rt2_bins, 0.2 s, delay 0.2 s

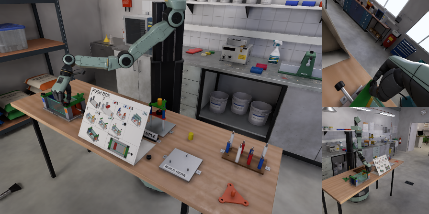R 282 -694 128, 0 0 -100, 90 -44 0, 6, tips 20 38 148, 21 75 150, 8 52 82, -14 49 73. Base. Camera 1448 -273 734, -86 13 -49, 14 99 2

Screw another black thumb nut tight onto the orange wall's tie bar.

0 128 128 128 128 128 84 255 128 128 128 128 128 128 128 128 127 128 129 126 128 128 128
